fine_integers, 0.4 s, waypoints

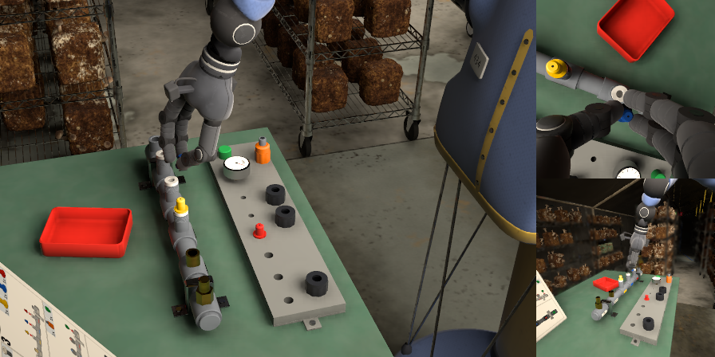R 691 -41 120, 35 -12 -93, 33 -91 24, 2, tips 0 -14 176, 15 7 176, -15 14 179. Camera 832 1075 862, -21 -79 -58, -97 25 1
69067,-4052,12037,28630,5616,4819,168,0,-1361,17625,1517,668,17636,-1517,1446,17880

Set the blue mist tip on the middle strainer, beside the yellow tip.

70630,-3298,11444,28316,5586,4699,0,0,-938,17457,1517,667,17618,-1517,735,17649
